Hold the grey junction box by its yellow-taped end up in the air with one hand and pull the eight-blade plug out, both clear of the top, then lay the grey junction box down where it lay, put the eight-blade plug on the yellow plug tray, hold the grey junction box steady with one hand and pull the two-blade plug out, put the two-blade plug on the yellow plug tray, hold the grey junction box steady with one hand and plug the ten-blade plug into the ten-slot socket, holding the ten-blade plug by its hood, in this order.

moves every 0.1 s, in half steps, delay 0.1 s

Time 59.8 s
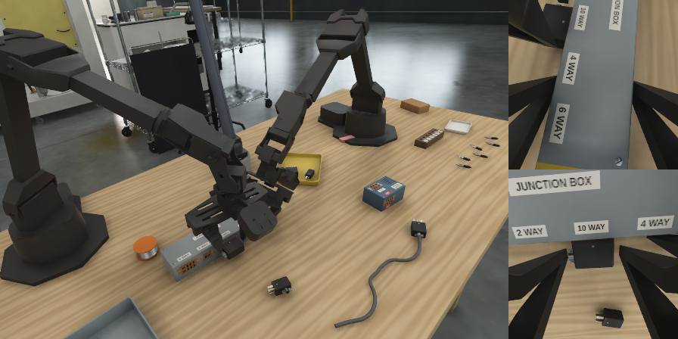C531 R477612355493600500576505564050 L483614374454578457429498571066

R512460497497500492500 L500446498493506507500
R513440493497500488500 L506430505493510507500
R513416487 L522408518493512507500
R510394479 L534382527
R507384465 L539364531
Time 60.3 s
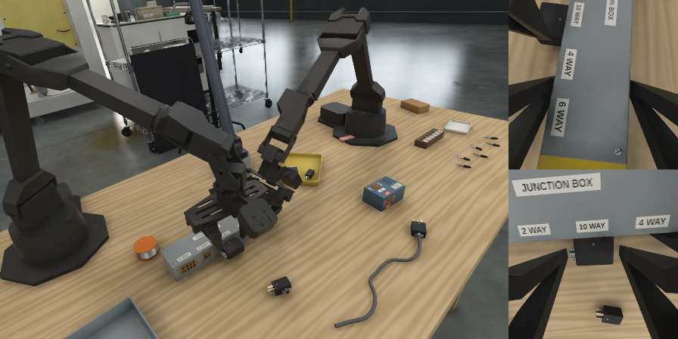C531 R477608355493600500576505564050 L485611376452578459433498575066

R502386454497502490500 L538358529
R500398454 L530368522
R501416462 L523386516
R502434476 L515412509
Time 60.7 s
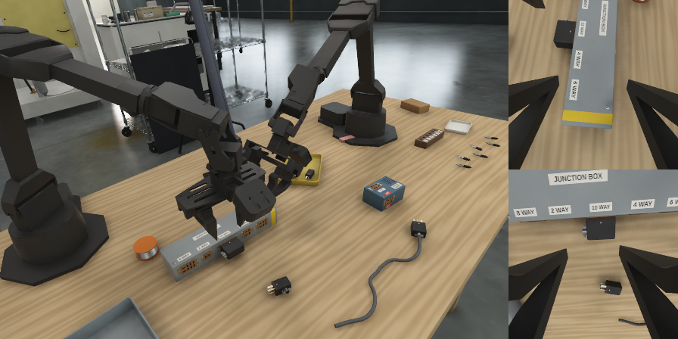C531 R477596349493600500577505564050 L490597380451577459434497575066

R505450486 L510434505494500504500
L506448502
hold
L502454498492500505500
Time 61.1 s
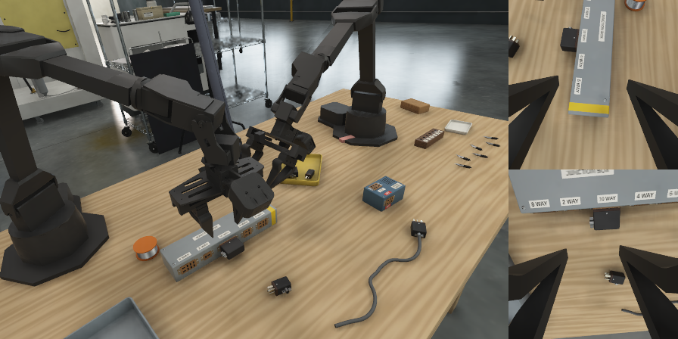C531 R477594347493600500577505564050 L491593382451577460434497575066

hold
hold
hold
hold
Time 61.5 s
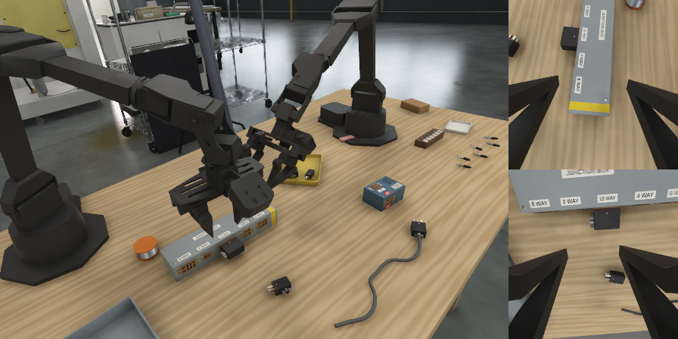C531 R477594347493600500577505563050 L492593382451578460434498575066

hold
hold
hold
hold
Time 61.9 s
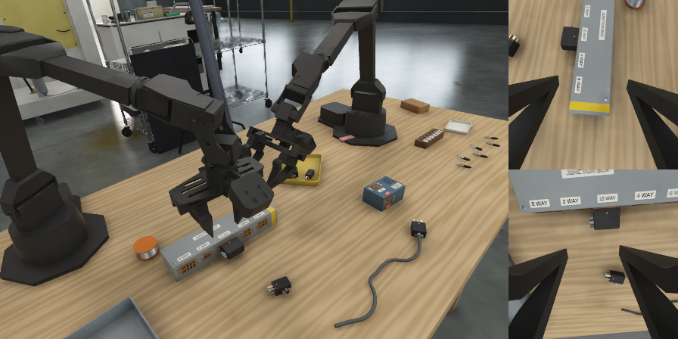C531 R477594347493600500577505563050 L492593382451578460434498575066

done
